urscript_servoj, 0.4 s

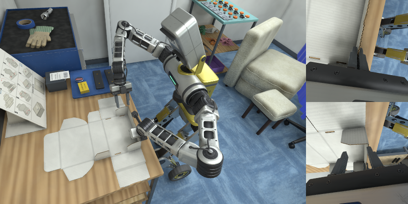R joints 114 39 -113 118 -67 51 -28, 372 -44 106, 0 43 -90, -99 -12 -6, 50. L joints 113 60 -122 129 -76 51 -30, 339 140 56, 1 -42 -91, -100 -1 -1, 3. Torso joints 296. Base. Camera 535 647 902, -31 -61 -73, -93 35 10
servoj([1.9926, 0.6821, -1.9676, 2.0591, -1.1759, 0.8985, -0.4974]) # right
rq_move(139) # right
servoj([1.9765, 1.0484, -2.1292, 2.2532, -1.3320, 0.8975, -0.5157]) # left
rq_move(249) # left
set_torso([0.296])
set_base([0.000, 0.000, 0.0000])

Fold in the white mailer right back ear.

servoj([1.9320, 0.7701, -1.8957, 1.9557, -1.1384, 1.0008, -0.9508]) # right
servoj([1.9680, 1.0459, -2.1341, 2.2501, -1.3366, 0.8919, -0.5202]) # left
rq_move(255) # left
set_base([0.000, 0.000, 0.0003])
